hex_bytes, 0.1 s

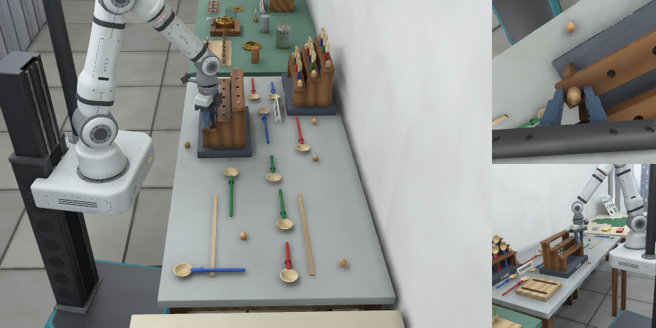R -123 989 1544, 0 100 0, 39 0 92, 29. Base. Camera 1969, 0 60 80, 100 0 0

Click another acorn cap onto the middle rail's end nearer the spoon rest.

7FB801795800800800BC4800800800
